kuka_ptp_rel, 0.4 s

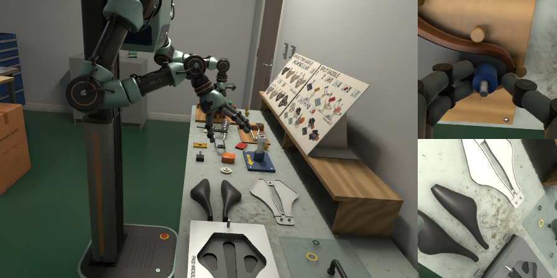R joints -28 26 143 7 -81 53, 380 -300 208, 55 -11 -83, 68 -51 52, 126, tips 0 -75 146, 12 74 147, -12 74 147. L joints -7 41 98 39 -90 96, 387 445 77, -1 2 -100, 2 -100 -2, 28, tips 0 23 145, 12 -22 147, -12 -22 147. Torso joints 858. Base. Camera 280 -1225 557, 4 93 -38, 100 -1 9

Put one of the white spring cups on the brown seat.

L: PTP_REL {A1 -1.17, A2 4.55, A3 5.26, A4 4.10, A5 -1.72, A6 1.12}
L: GRIP(27.9)
